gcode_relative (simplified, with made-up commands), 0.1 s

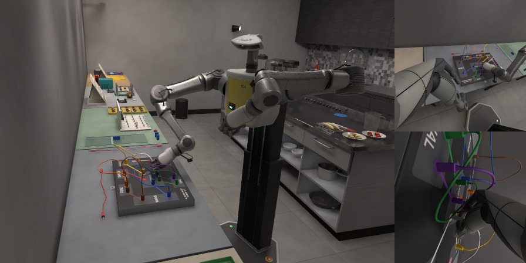R 592 -102 61, 38 -69 -61, 85 52 -5, 1, tips 18 38 122, 19 62 124, 7 49 68, -11 46 60. L 464 372 402, -42 -54 -73, -90 29 31, 14, tips 16 -29 122, 18 -72 124, 7 -47 80, -11 -43 71. Base. Camera 1185 1221 759, -52 -79 -32, -84 53 4

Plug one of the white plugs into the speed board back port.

T1 G91 G1 X0.1 Y-0.8 Z-3.5 A0.0 B0.0 C0.0 S0.0
